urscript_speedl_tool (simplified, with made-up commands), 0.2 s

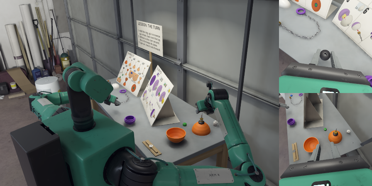R 283 653 1139, -17 71 68, 97 0 24, 34. L -215 798 1577, 43 68 59, 80 1 -60, 34. Base. Camera 871, -3 42 91, 100 7 0

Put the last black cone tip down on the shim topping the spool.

right: speedl(in_tool([-0.007, 0.001, -0.010, 0.00, 0.00, 0.00]), a=5)
right: rq_move(177)
left: speedl(in_tool([0.002, 0.008, -0.010, 0.00, 0.00, 0.00]), a=5)
left: rq_move(195)
set_base([0.037, 0.053, 0.00])
